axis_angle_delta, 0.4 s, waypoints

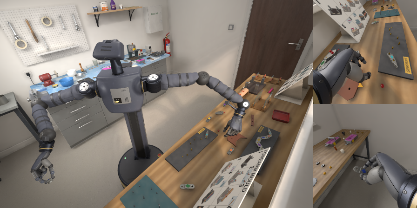R 560 -330 143, 45 51 -73, 75 -66 0, 6, tips 15 33 124, 16 63 125, 6 45 63, -10 42 56, -22 41 51. L 270 672 51, -11 -39 -91, -96 29 -1, 19, tips 15 -23 124, 15 -71 125, 6 -43 74, -10 -40 66, -21 -39 59. Base. Camera 985 261 824, -83 -3 -56, 2 100 -9

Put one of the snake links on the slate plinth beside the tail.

right position: 0.0 0.0 0.0; gripper: 0.0; thumb: 0.1 1.2 -0.3; index: 0.2 -1.2 -0.4; ring: 0.0 0.0 0.0; little: 0.0 0.0 0.0
left position: 3.6 1.4 -0.4; rotation: -0.31 0.03 0.95 25.9; thumb: 0.0 0.0 0.0; index: 0.0 0.0 0.0; middle: 0.0 0.0 0.0; ring: 0.0 0.1 -0.1; little: 0.0 0.0 0.0
base: 0.0 0.0 0.0
